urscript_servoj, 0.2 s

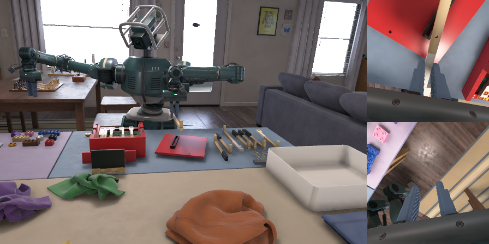R joints 81 116 -65 107 -81 105 19, 217 -569 176, -1 0 -100, -43 -90 0, 28. L joints 107 54 -94 133 -77 91 92, 323 182 132, 1 1 -100, 23 -97 -1, 12. Torso joints 264. Base. Camera 1622 259 507, -95 -2 -30, -4 100 4
servoj([1.4059, 2.0271, -1.1377, 1.8707, -1.4110, 1.8256, 0.3263]) # right
rq_move(189) # right
servoj([1.8588, 0.9491, -1.6426, 2.3158, -1.3494, 1.5860, 1.5974]) # left
rq_move(228) # left
set_torso([0.264])
set_base([0.000, 0.000, 0.0000])

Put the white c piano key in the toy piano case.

servoj([1.4063, 2.0273, -1.1377, 1.8700, -1.4099, 1.8259, 0.3256]) # right
servoj([1.8560, 0.7093, -1.6178, 2.2193, -1.3257, 1.5541, 1.7388]) # left
rq_move(255) # left
set_base([0.000, 0.000, 0.0001])
